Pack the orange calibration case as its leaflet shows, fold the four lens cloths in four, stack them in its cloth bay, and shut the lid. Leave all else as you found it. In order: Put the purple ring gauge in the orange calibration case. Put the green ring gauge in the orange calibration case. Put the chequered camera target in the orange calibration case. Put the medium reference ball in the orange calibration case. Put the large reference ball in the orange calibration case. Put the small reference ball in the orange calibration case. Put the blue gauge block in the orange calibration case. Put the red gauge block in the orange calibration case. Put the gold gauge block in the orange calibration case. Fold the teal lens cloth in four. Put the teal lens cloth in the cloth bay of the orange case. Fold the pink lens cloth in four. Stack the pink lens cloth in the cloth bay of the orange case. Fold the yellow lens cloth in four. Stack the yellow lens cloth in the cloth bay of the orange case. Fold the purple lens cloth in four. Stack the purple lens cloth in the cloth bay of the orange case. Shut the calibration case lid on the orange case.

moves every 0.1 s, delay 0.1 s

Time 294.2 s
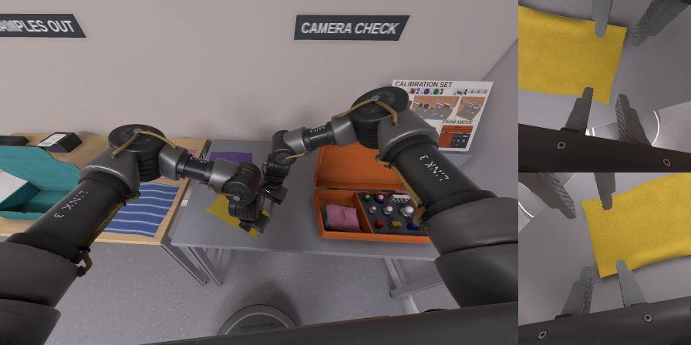C546 R506652343484597482416496554031e564548335 L496652326509597523585504447030e434562324 E495546

hold
hold
R500503498 L500503498
R499507497 L500506497
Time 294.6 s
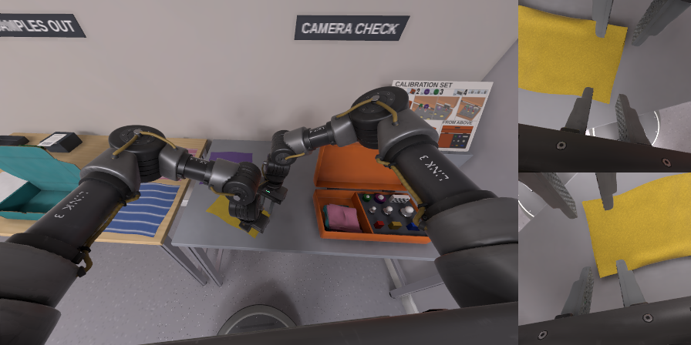C546 R506652343484597482415496553031e564548335 L496652326510597523584504447030e435562324 E495546

R498512495 L499511496
R498515496 L499515495
R499517496 L499517496
R500517498 L499517497
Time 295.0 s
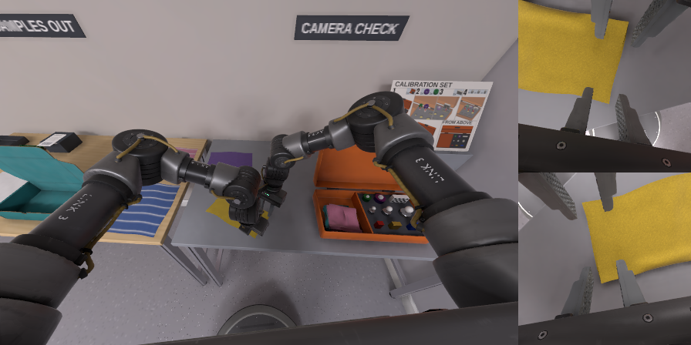C546 R505656341484597482415496553031e564551335 L495656325509597522584504447030e435566323 E495546

R500516498 L500516499
R500514500 L499515499e501507499
R500511500 L500511500e502505499
R500508500 L500507500
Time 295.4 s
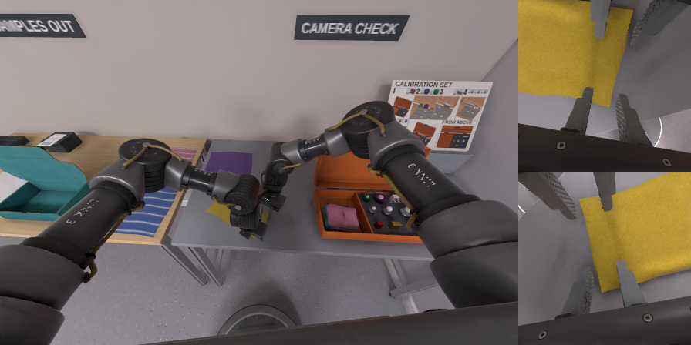C546 R505662341484597482415496553031e562556335 L495662324509597522584504447030e435570322 E495546

R500504500 L500504500
hold
hold
hold
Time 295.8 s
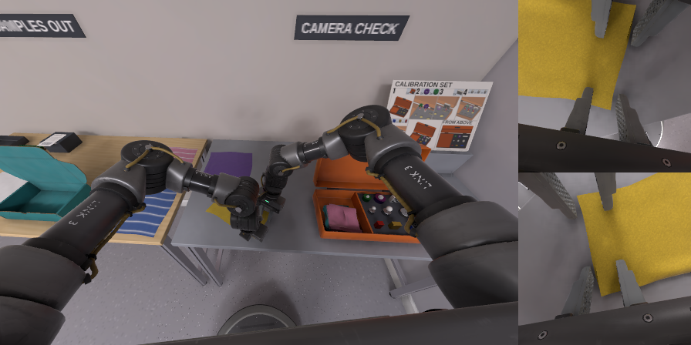C546 R505664341484597482415496553031e562557335 L495664324509597522584504447030e435571322 E495546

hold
R500501499 L500501500
R500503499 L500502500
R499504499 L500503500
R499503500 L501502501
R499503499 L501502501
